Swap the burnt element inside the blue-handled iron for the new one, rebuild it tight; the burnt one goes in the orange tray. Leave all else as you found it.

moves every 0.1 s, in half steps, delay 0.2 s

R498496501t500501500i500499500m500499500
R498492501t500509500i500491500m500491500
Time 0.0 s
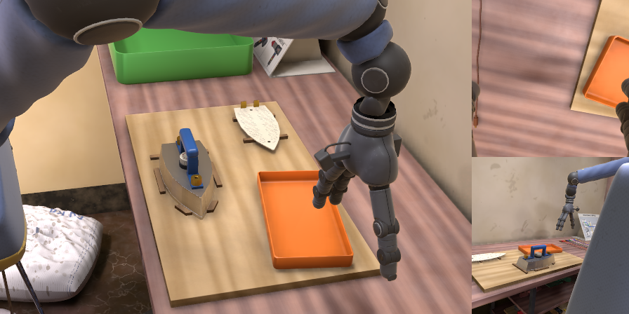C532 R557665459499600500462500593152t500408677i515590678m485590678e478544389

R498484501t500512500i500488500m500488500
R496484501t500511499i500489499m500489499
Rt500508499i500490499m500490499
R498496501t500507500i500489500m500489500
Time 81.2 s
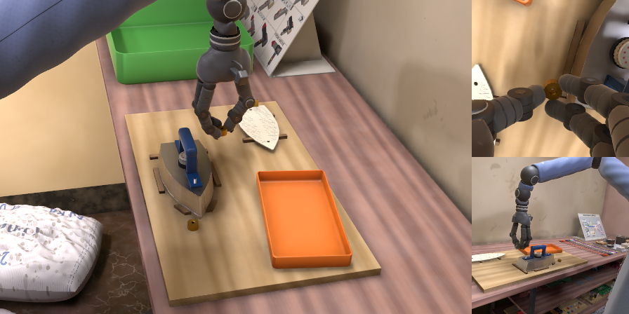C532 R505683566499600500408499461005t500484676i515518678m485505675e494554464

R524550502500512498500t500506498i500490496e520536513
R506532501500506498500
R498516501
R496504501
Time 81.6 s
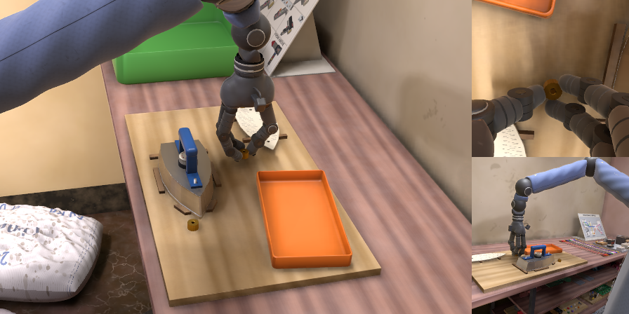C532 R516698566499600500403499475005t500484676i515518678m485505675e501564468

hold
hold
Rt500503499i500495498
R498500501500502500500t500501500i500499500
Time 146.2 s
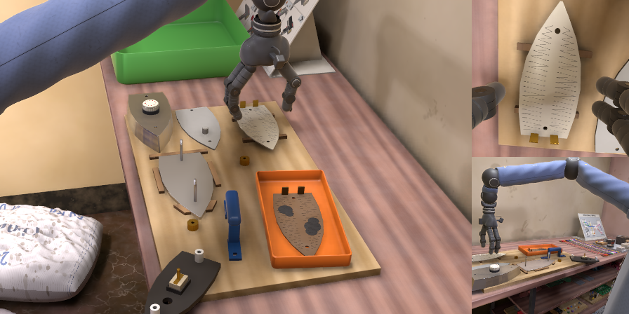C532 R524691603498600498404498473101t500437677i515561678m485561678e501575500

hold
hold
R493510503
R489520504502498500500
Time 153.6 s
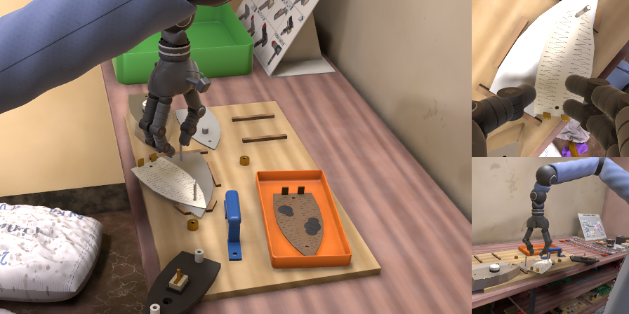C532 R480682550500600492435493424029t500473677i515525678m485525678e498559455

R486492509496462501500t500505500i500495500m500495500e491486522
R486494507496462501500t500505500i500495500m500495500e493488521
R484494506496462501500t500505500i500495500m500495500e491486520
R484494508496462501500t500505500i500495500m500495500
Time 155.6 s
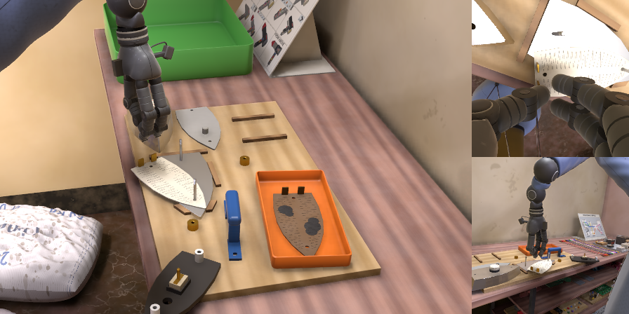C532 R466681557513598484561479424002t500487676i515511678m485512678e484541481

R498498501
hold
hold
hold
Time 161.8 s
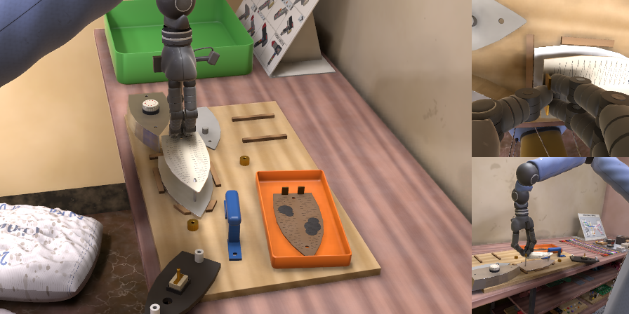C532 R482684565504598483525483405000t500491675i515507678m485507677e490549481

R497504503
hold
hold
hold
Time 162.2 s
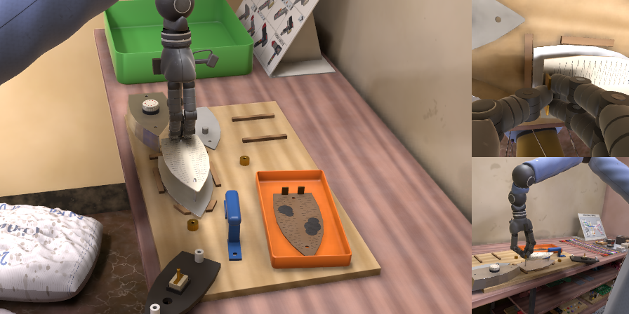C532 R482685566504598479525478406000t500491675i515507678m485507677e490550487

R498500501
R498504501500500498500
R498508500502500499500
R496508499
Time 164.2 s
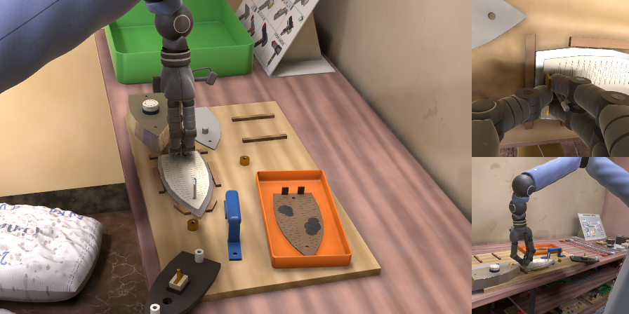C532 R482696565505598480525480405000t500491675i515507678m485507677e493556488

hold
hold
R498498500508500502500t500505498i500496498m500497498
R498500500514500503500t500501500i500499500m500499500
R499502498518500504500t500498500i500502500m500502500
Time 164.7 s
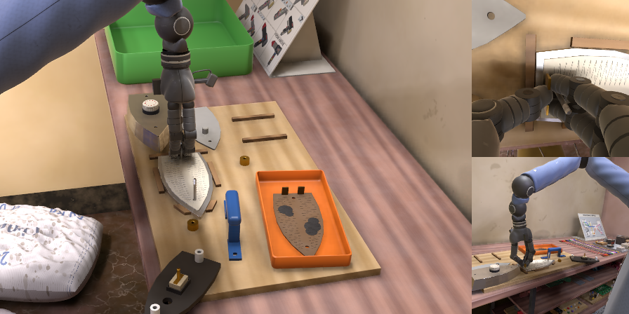C532 R481696566505598480525480405000t500491675i515507678m485507677e493556489

R499502498516500504500t500497500i500503500m500503500
R498500500512500503500t500496500i500504500m500504500
R496498501508500502500t500492500i500510500m500509500
R498490501t500492501i500511501m500511501
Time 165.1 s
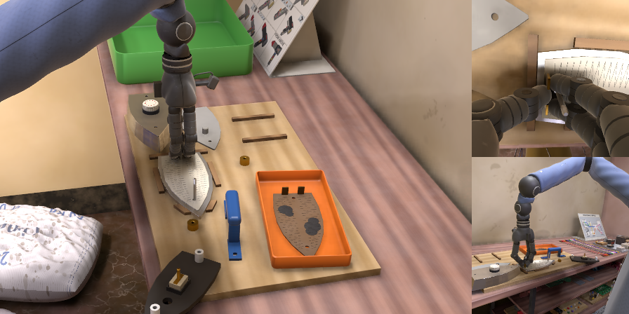C532 R482697565502600492526492404000t500489676i515508677m485508677e498559476

R498478501i500511501
R498462501i500504501m500503501
R496454501i500499500e486474489
R498458500i500498500
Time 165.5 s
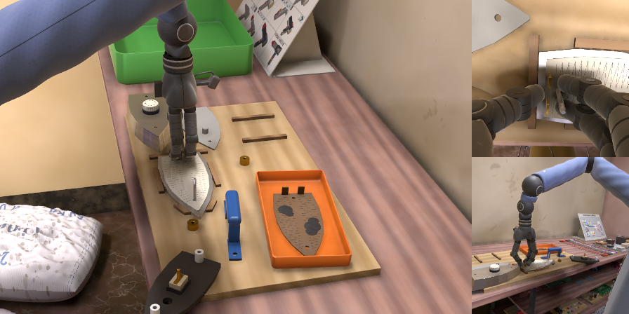C532 R482695565502600494526494404014t500481676i515519678m485518678e498559474

R498470501
R498486501
hold
hold
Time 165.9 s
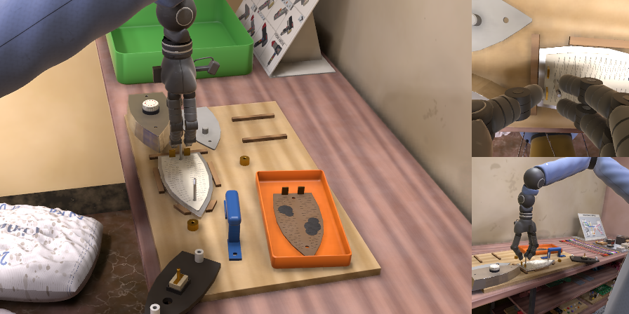C532 R481687565502600494526494404015t500480677i515518678m485518678e495554472

hold
R498480501500504500500t500496500i500504500m500504500
R499466504500510500500t500493500i500507500m500507500
R503466513500520498500
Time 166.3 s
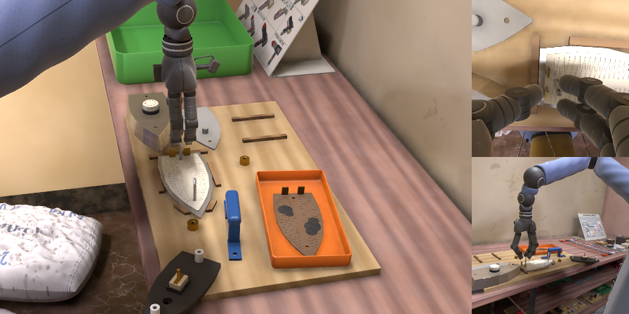C532 R481687565501600494526494404015t500480677i515518678m485518678e495554472

R507480522500532498500t500496500
R511494529502538500500
R511502531502538500500e508516518
R510504529500538498500
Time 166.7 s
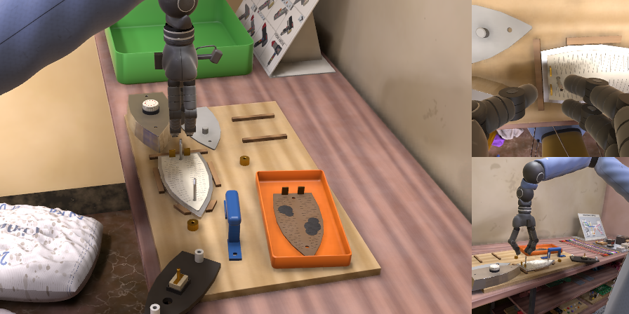C532 R483681569501600495508495400029t500474677i515525678m485525678e494553472

R508504527500538498500
R509504525502538499500
R510506525502538499500
R510504525502538499500
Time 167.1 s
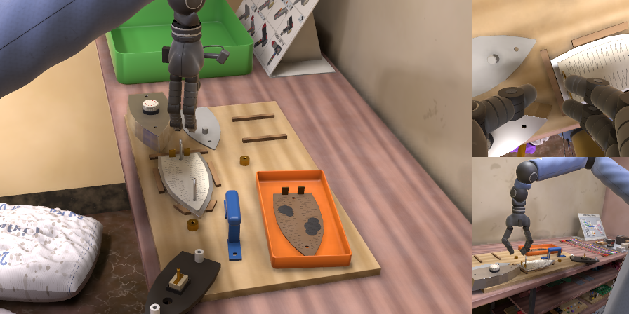C532 R485682574500600495484495401029t500473677i515525678m485525678e495555476

R508504527502538500500
R508504527502538500500e508518516
R509504525500538498500
R509504525500538498500
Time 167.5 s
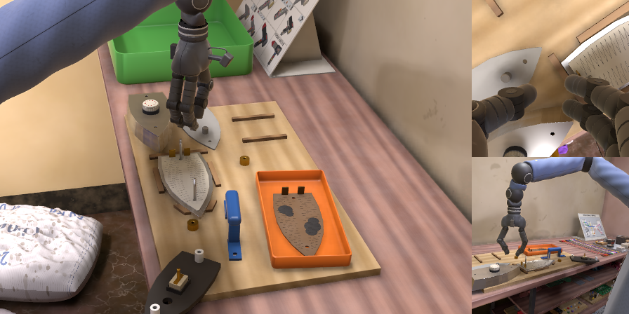C532 R488684580499600497454497411029t500473677i515525678m485525678e498560480

R509504525502538499500
R510506525502538499500
R510504527502538499500
R508504527502538499500
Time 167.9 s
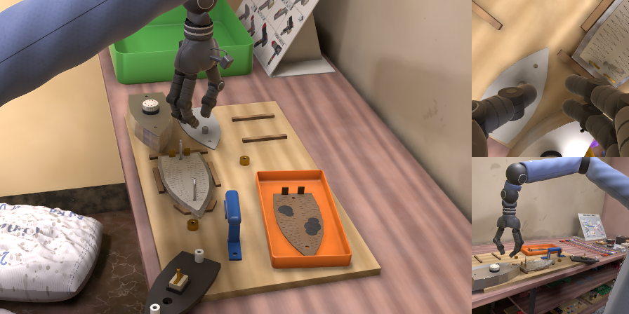C532 R490685584499600498434498425029t500473677i515525678m485525678e499563482

R510506529502538499500
R510508529502538499500e505520522
R510512527500538498500e505518522
R508520520500532500500
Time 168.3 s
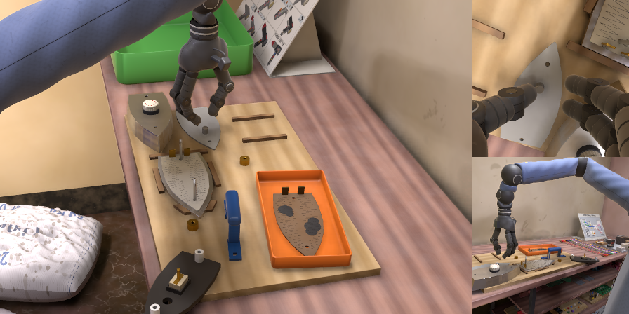C532 R493687590500600499416499446029t500473677i515525678m485525678e501567486

R503524513502524500500
R501518506502514499500
hold
hold
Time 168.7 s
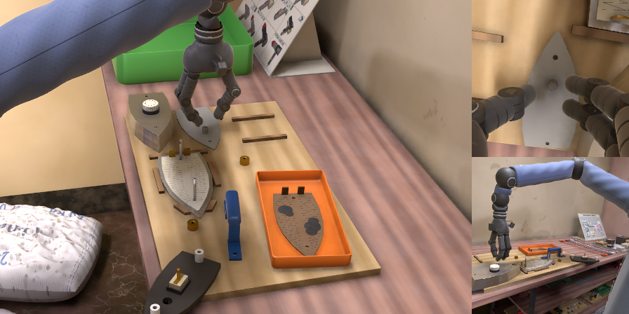C532 R495691594500600500406499467029t500473677i515525678m485525678e502572489

hold
R498512501498496500500
R500526502498494501500
R498530501
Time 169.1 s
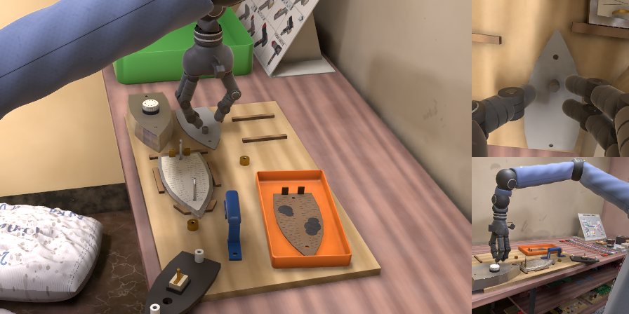C532 R495692594500600501405501469029t500473677i515525678m485525678e502572489

R498522500
R496510499
hold
hold
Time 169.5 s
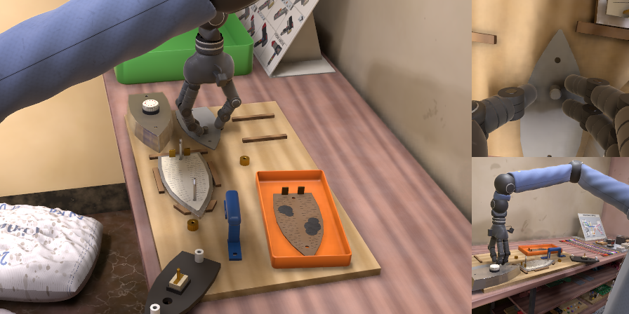C532 R495697594499600499406499467029t500473677i515525678m485525678e504576491

hold
Rt500505500i500496500m500495500
Rt500506500i500495500m500494500
R498498501i500495500
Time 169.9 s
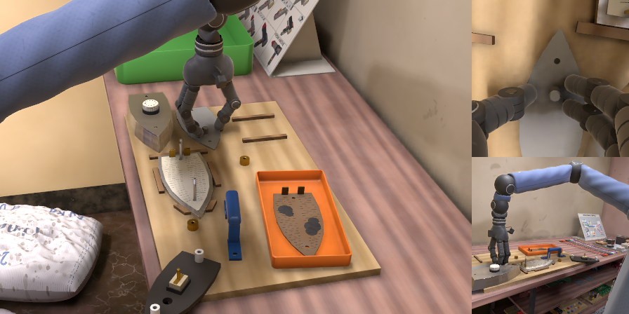C532 R495698594500600499406499467029t500473677i515525678m485525678e504576491

Rt500506500i500495500m500494500
Rt500505500i500495500m500494500
Rt500506500i500495500m500494500
Rt500506500i500495500m500494500
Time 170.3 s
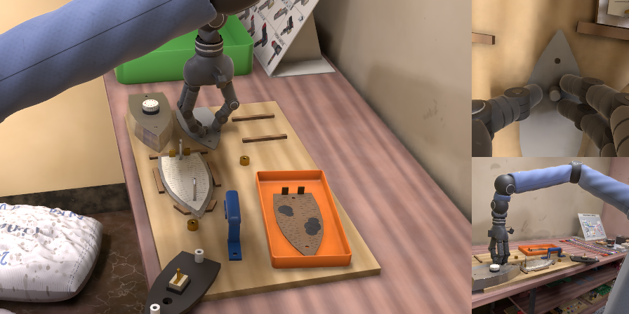C532 R495698594500600500406499467013t500482677i515518678m485517678e504576491

Rt500505500i500495500m500494500
Rt500505500i500495500m500494500
Rt500501500i500495500m500499500
Ri500494500m500500499
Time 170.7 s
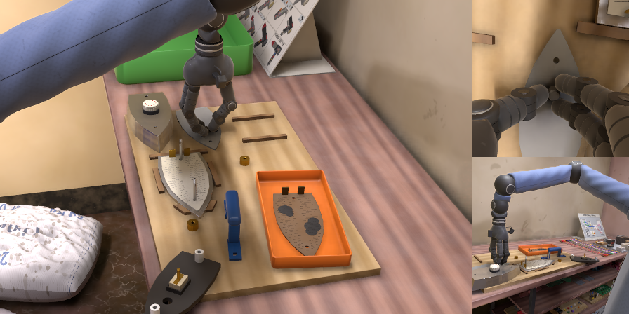C532 R495698594500600500406499467003t500487677i515513678m485512679e504576491

Rt500503498i500499499m500496498
Rt500506498i500497498m500494498
Rt500505498i500499498
R498496501m500496499
R498486501
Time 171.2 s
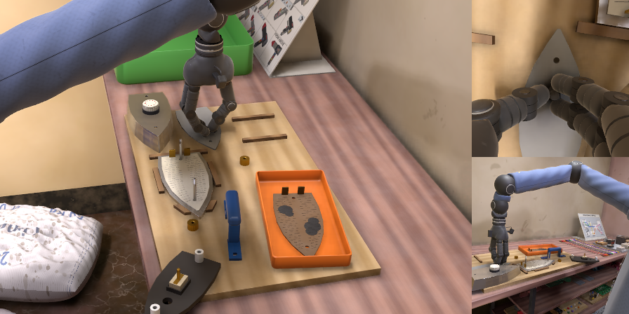C532 R495698594500600499406499467000t500488677i515510678m485510678e504576491

R498472500
R497448495
R495428485500502500500e486460472
R493430453502504500500e492460440
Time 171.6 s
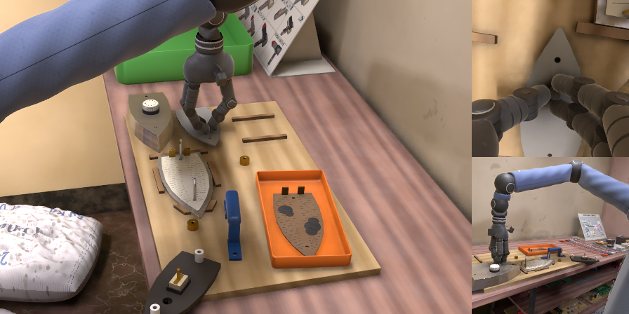C532 R495695594500600500406500467000t500489677i515511677m485510678e503573490

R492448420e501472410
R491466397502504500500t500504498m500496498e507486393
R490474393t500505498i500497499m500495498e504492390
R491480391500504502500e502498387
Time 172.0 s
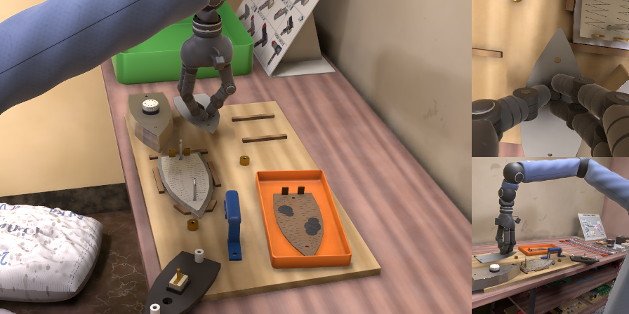C532 R494682582500600501405500469000t500489677i515511677m485510678e502566473

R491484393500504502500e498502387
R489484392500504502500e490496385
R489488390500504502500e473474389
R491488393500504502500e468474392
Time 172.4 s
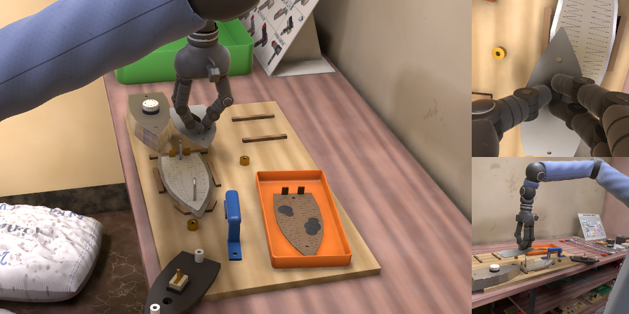C532 R493679562500600502404500471000t500490676i515510677m485508678e501565454

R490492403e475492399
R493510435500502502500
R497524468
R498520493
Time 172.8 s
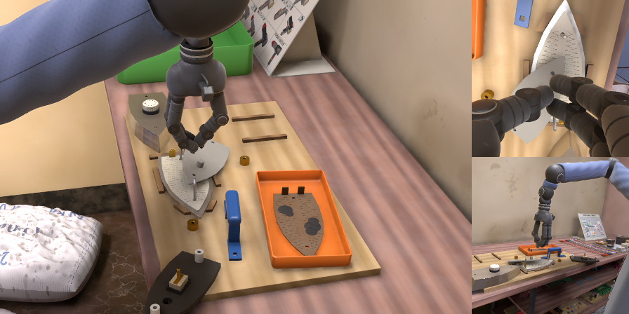C532 R491677538499600503403500474000t500492675i515508677m485506677e495562428

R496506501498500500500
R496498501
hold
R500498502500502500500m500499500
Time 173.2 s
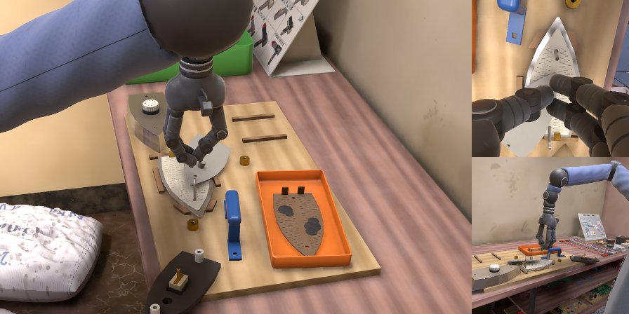C532 R491681536498600503403499474000t500492675i515508677m485506677e496564428

R504504511499510506500t500496501i500504501m500504501
R509508523495518511500t500487501i500512501m500513501
R512510528494524517500t500482501i500516501m500518500
R511510529493526519500t500485501i500514501m500515500
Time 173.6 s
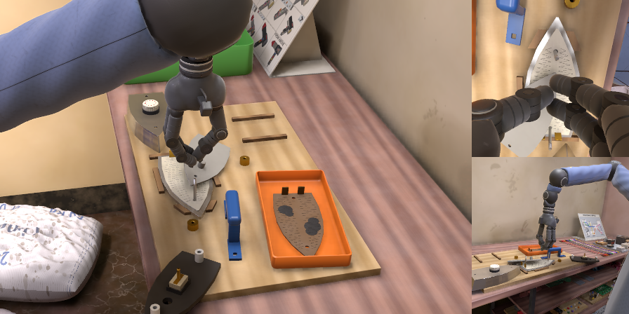C532 R491681536497600503403498477000t500492675i515509677m485507677e497564429

R510510525495528519500
R510510525496528518500e518524521
R510510525494528517500
R510510527494528517500
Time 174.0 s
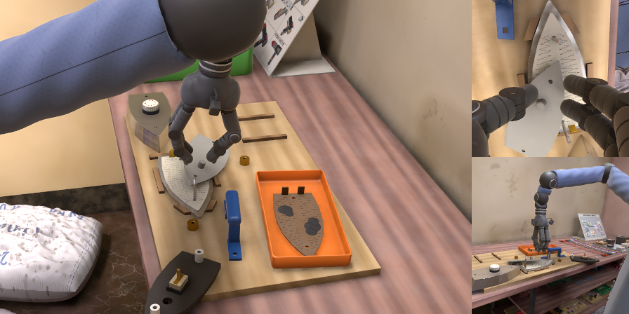C532 R494684542483598500402483498028t500474677i515525678m485524678e502570436

R510512527496526518500
R509510523496522516500
R505504514
R499500506500504502500
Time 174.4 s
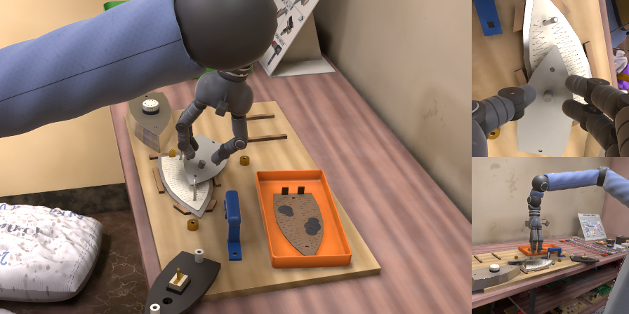C532 R496686547472596501405472516029t500473677i515526678m485525678e505574440

hold
hold
R495508503
R493518503
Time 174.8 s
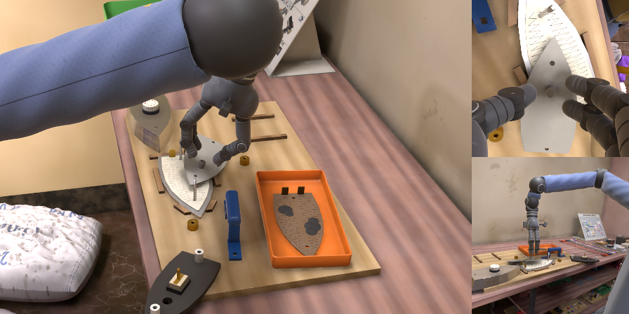C532 R497687549468595501408469522029t500473677i515526678m485525678e506576441

R489522502
R489518502
R489514502
R491512502
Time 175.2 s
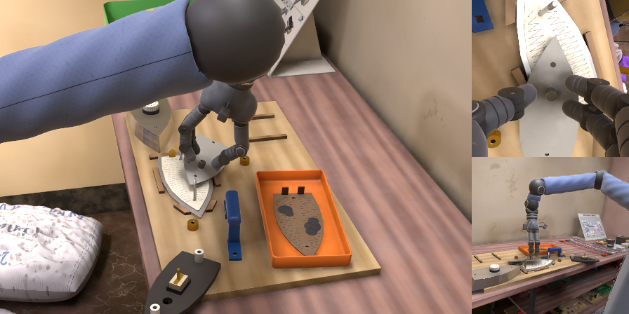C532 R496691549468595501408468522029t500473677i515526678m485525678e507578442

hold
hold
R498498501
hold
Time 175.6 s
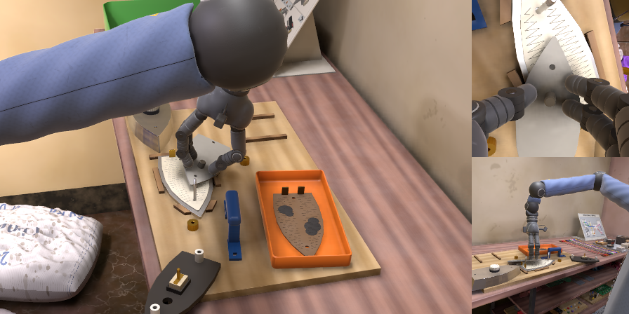C532 R495693549468595501408469521029t500473677i515526678m485525678e508580442

Rt500505500i500496500m500496500
Rt500506500i500495500
R496500501i500495500m500496500
Rt500506500i500495500m500496500
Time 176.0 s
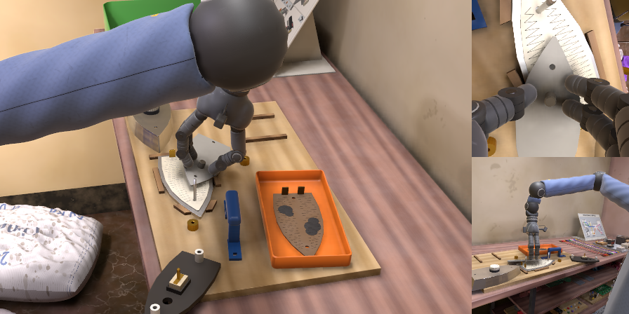C532 R494694549468595501408469521028t500474677i515525678m485525678e508580442

Rt500506500i500495500m500496500
Ri500495500m500496500
Rt500506500i500495500m500496500
Rt500506500i500495500m500496500
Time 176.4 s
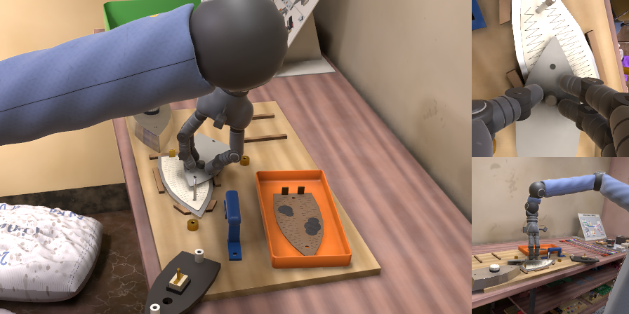C532 R494694549468595501407469521015t500481677i515519678m485519678e508580442

Rt500506500i500495500m500496500
Rt500500499i500494500m500500501
Ri500494500m500500499
Rt500504498i500499499m500498499
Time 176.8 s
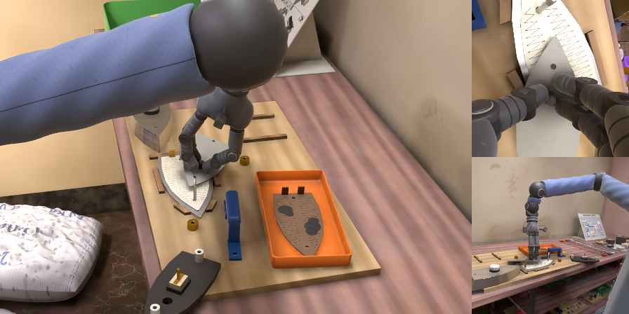C532 R495694549468595501407469521005t500487678i515512678m485516679e508580442

R498496501t500508498i500498498m500495498
R498492501t500511497i500496498m500492498
R498486500t500511496i500495498m500490497e496490501
R498478500500500492500t500509496
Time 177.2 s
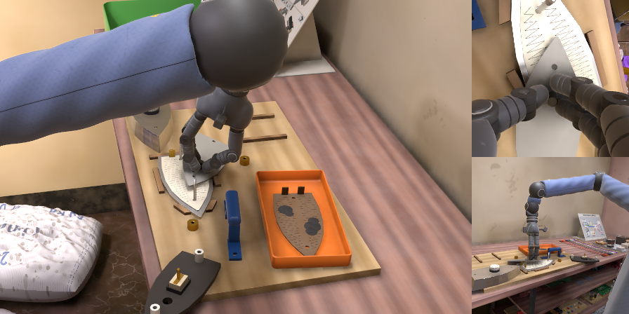C532 R494694549468595501407469521002t500488676i515508677m485517678e508580442

R498472501502498482500t500508497m500488496
R496466501504498474500
R496464499505498472500
R496464499505498470500
